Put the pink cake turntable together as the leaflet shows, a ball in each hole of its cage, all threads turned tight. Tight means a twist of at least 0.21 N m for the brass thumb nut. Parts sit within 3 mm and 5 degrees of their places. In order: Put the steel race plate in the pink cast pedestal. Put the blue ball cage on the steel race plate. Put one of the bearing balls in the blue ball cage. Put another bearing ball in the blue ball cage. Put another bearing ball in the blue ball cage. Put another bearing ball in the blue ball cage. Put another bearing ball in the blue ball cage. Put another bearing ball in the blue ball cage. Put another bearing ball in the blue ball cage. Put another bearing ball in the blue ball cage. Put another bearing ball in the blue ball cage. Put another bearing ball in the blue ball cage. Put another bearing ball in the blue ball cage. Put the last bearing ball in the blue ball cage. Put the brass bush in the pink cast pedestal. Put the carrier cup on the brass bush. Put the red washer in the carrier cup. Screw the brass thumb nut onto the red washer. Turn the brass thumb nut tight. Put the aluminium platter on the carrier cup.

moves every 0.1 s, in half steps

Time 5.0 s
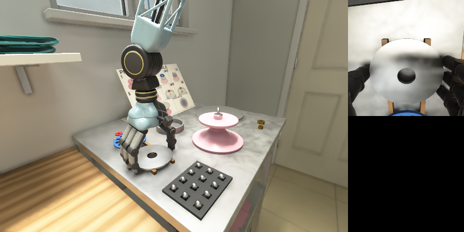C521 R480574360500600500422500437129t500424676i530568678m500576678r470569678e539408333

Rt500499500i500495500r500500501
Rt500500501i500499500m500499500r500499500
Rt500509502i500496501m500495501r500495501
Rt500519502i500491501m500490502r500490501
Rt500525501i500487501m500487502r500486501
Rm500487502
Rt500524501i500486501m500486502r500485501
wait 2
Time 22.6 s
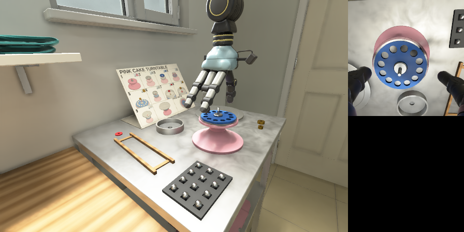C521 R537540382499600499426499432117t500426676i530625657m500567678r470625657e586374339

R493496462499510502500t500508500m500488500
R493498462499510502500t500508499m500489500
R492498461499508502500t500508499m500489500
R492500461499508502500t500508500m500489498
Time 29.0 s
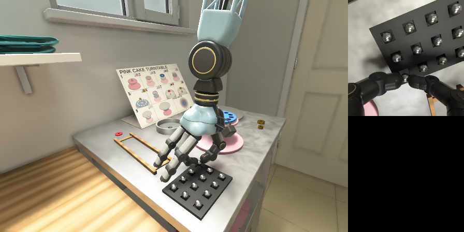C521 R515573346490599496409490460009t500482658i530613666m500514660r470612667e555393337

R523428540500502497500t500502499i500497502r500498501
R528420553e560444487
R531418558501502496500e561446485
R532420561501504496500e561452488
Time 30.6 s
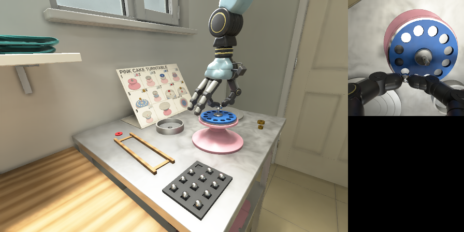C521 R543550396500600499405500468008t500482658i530611668m500514660r470610668e582383348

R500524500
hold
R501502498
hold
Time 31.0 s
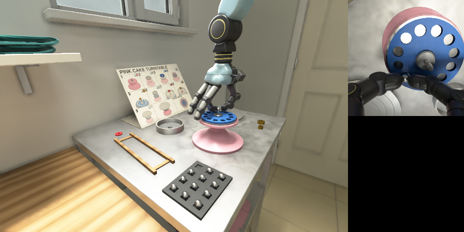C521 R543553396500600500405500468008t500482658i530611668m500514660r470610668e581385349

hold
hold
Rt500501500m500499500
Rt500499500m500501500
R500496500
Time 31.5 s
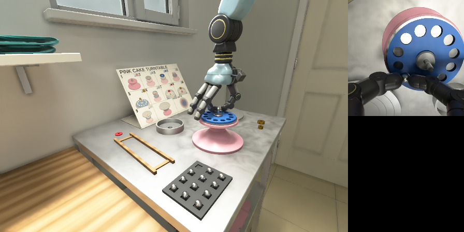C521 R543553396500600500405500468009t500482658i530611668m500514660r470610668e581385349

R500476500t500498500m500502500
R501454496t500496500i500505496m500505500r500505497
R502432474i500509493m500505500r500510493
R501428451499500502500t500498500i500511492m500504500r500511492
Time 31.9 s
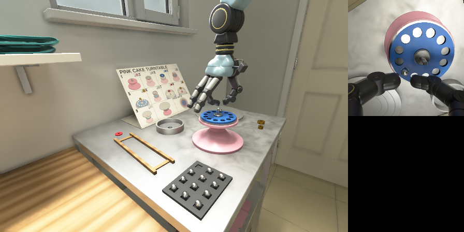C521 R543544394500600500405500468016t500479658i530615665m500518660r470615665e584378344

R497456423498500503500i500509493r500508493
R491496406498500503500r500505496
R479530402498500503500r500503497
R469546404496500505500i500504496
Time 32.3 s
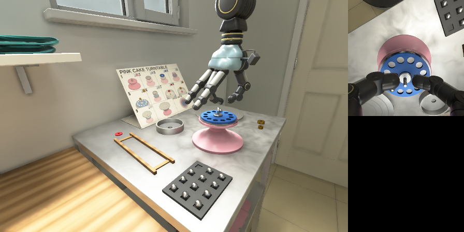C521 R541540378497600499405497468018t500478658i530621660m500520660r470623658e585372334

R461556411496500505500r500501499
R459560417499500504500i500505496
R457562420499500504500i500505496
R457562423498498506500i500503497
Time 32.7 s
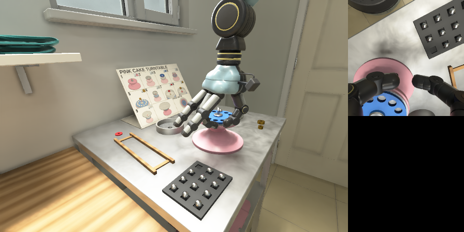C521 R533552359494600498405494468018t500478658i530623658m500520660r470625657e573378334

R460558430
R464556438499500504500
R469552447i500503497
R479548462498500503500
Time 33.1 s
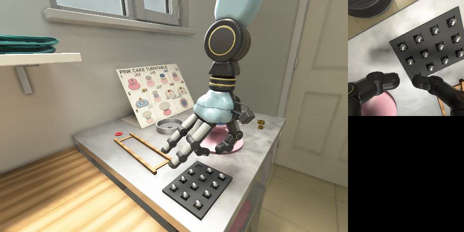C521 R523566343491600497406491468018t500478658i530622659m500520660r470625657e560386333

R488544479
R496542492
R498532499
R500522500
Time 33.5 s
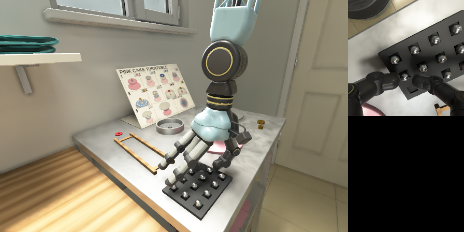C521 R522575340491599496406490468018t500478658i530622659m500520660r470625657e554393336

R502510501
hold
R500502500
Rt500499501
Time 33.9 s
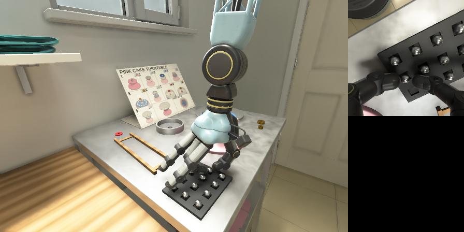C521 R522577340490599496406490468018t500478657i530622659m500520660r470625657e553395336

Rt500501501i500502498m500498500
Rt500504501m500495500
hold
Rt500504501m500495500
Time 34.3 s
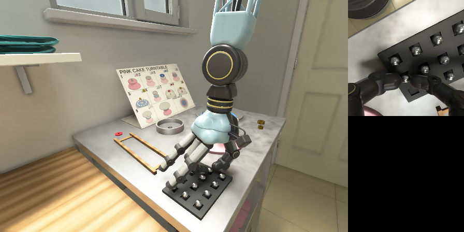C521 R522577340490599496406490468011t500481657i530622660m500516660r470625657e553395336

Rt500503500m500495500
Rt500498500m500499499
Rt500499499i500501499m500497498r500496504
Ri500499501m500498498r500493506
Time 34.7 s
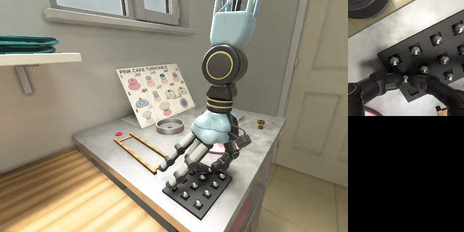C521 R522577340490599496406490468009t500482657i530621660m500514660r470624657e553395336

Rt500501500i500498502m500497499r500493506
Ri500498502r500495504
R500496500i500498502r500495504
R499484502r500495503
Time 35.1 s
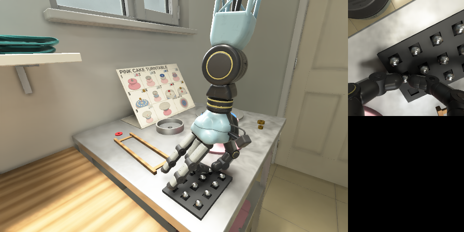C521 R522576340490599496406490468009t500481657i530618663m500514660r470617664e553394336

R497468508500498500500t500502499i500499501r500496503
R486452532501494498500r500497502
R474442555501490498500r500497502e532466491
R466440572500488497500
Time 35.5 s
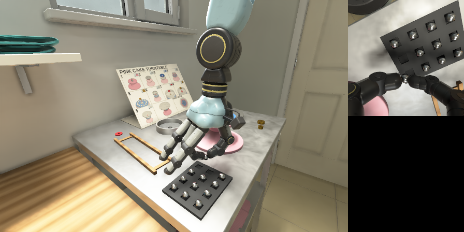C521 R519567346491600497407490464008t500482657i530617663m500514660r470612667e559388334

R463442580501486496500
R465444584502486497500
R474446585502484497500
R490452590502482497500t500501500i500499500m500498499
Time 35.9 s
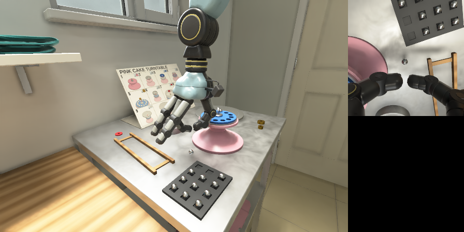C521 R512555364494600497412493453006t500483657i530617664m500512659r470611668e565385337

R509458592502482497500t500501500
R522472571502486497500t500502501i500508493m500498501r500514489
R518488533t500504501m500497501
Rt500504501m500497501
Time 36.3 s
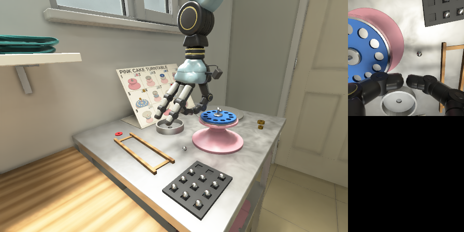C521 R515548379496600497417495445002t500485657i530618663m500510660r470620661e571384342

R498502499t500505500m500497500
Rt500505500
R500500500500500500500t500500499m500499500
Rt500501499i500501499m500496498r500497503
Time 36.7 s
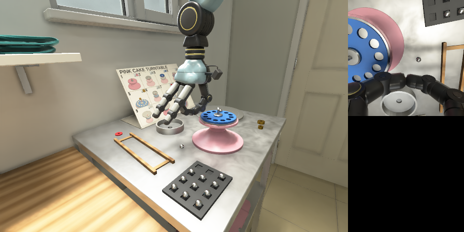C521 R514549379496600498417496445000t500488658i530622660m500509660r470624657e571384342

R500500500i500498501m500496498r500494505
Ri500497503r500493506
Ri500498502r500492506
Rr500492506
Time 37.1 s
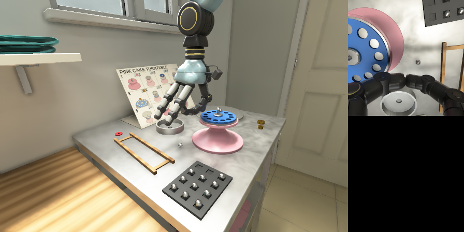C521 R514549379496600498417496445000t500488658i530618663m500508660r470617663e571384342

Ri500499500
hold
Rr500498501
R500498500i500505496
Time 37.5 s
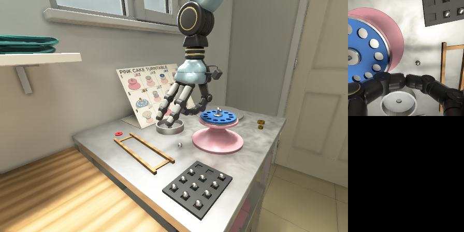C521 R514549379496600498417496445000t500488658i530612667m500508660r470611667e571384342

R500486500500504500500t500499499i500505496m500500499r500502499
R497474500500510500500t500494500m500507500r500508494
R488480499497530500500t500489501i500512490m500513500r500512491
R480498497493552502500t500490501m500513501r500511491
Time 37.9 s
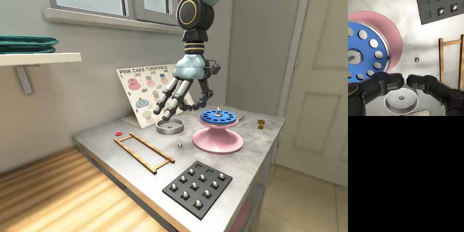C521 R514545379496600498413495450003t500485658i530613666m500511659r470616664e571382339

R475516496490564503500t500493500i500510492
R475522496492568504500
R475524496494568505500m500501500
R476530495494568505500
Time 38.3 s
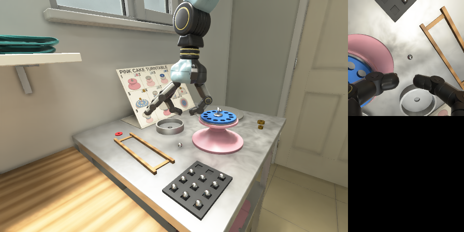C521 R508549378491599495400491504022t500476658i530624657m500522660r470625657e566386339

R476546495494566505500
R477560498495562506500
R484564498498546506500
R491560498499526504500
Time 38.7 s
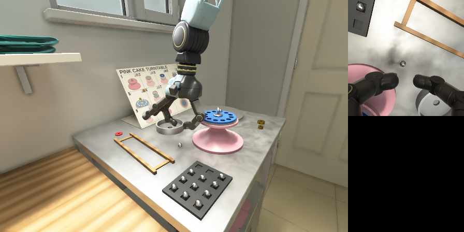C521 R503561377486599496413489548022t500476658i530625657m500522660r470625657e558393340

R497548498500512503500
R500534500
R501518498
hold
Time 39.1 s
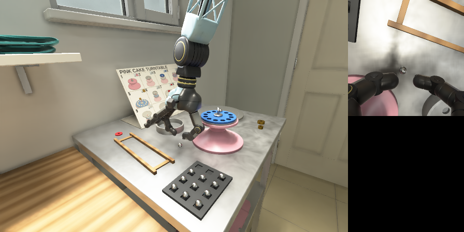C521 R502569377484599497416488553022t500476658i530625657m500522660r470625657e556398344

hold
R500498500
hold
R500504500
R500518500
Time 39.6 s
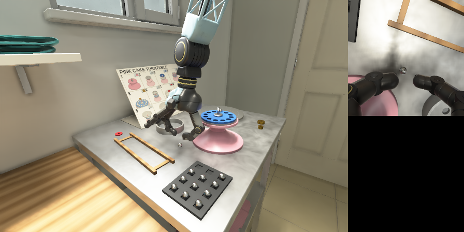C521 R502569377484599497416488552022t500476658i530625657m500522660r470625657e556399344

R500530500
R501534498
R501528498
R500520500
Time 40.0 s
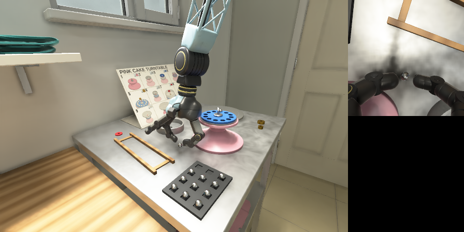C521 R503576377484599497416488552022t500476658i530625657m500522660r470625657e554403347

R500514500
hold
hold
hold
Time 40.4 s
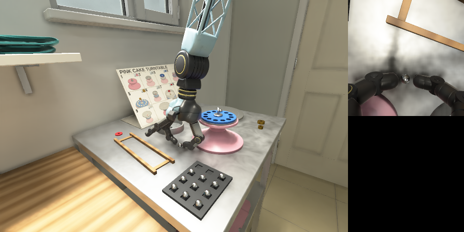C521 R502578377484599497416488552022t500476658i530625657m500522660r470625657e553405348

hold
Rt500504500m500497500
Rt500506500m500495500
Rm500495500
Rt500504500m500495500
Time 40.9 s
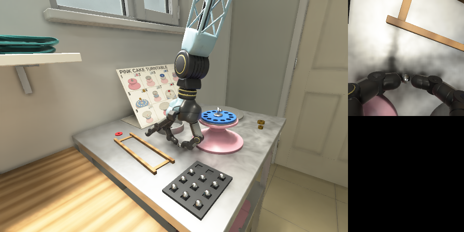C521 R502578377484599497416488552014t500480658i530625657m500518660r470625657e553405348

Rt500503500m500495500
Rt500503500m500495500
Rt500501500m500499500
Rt500500499i500498502m500497498r500498502
